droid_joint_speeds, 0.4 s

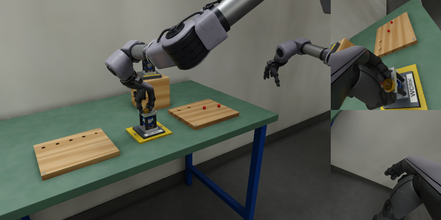R joints 20 0 75 163 56 -172, 612 -203 945, 4 -22 -98, 99 -12 7, 96, tips 15 -12 123, 26 105 124, 5 106 125, -16 106 122, -40 102 103. L joints 2 53 74 88 -71 -75, 401 545 972, -1 1 -100, -59 81 2, 30, tips 15 -24 124, 22 -69 125, 5 -69 125, -11 -40 63, -27 -38 57. Torso joints 644. Base. Camera -516 721 1365, 88 -25 -40, -28 -96 -3

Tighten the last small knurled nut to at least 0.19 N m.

[0.00, 0.00, 0.00, 0.00, 0.00, 0.00, 0.00, 0.000, 0.000, 0.000, 0.000, 0.000, 0.000, 0.000, 0.000, 0.000, 0.000, 0.000, 0.000, 0.000, 0.000, 0.000, -0.76, 0.12, 0.75, -1.10, 1.21, 2.44, 0.70, 0.000, 0.000, 0.000, 0.000, 0.000, 0.000, 0.000, 0.000, 0.000, 0.001, -0.001, 0.005, 0.001, 0.002, 0.006, 0.000, 0.000, 0.000, 0.000]
